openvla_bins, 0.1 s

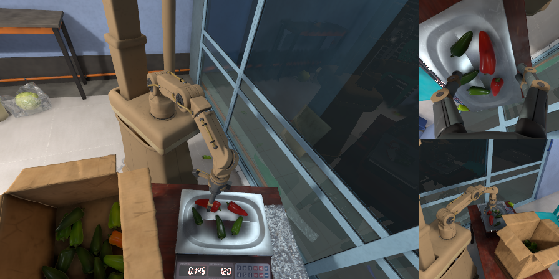R 13 205 687, -14 67 73, 30 -68 67, 90, tips 0 -53 123, 10 51 124, -10 52 124. Camera 825, 14 -67 -73

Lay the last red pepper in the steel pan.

127 116 121 128 128 128 254 128 128 128 128 129 128 128 130 128
